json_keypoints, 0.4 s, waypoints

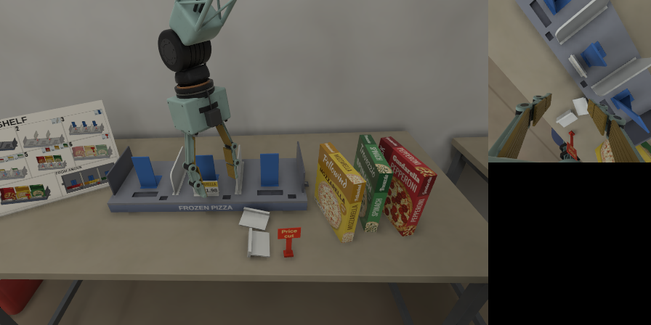R 643 -448 153, -11 9 -99, -67 -74 0, 96. Base. Camera 494 153 625, 10 -82 -57, -100 -8 -6
{"arm": {"points": [656.1, -458.9, 271.7, 682.7, -404.7, 152.8, 604.2, -490.6, 153.0]}, "base": [0.0, 0.0, 0.000]}

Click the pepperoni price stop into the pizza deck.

{"arm": {"points": [625.8, -392.1, 219.8, 604.1, -329.6, 103.9, 583.6, -444.2, 104.5]}, "base": [-0.2, 0.0, 0.000]}
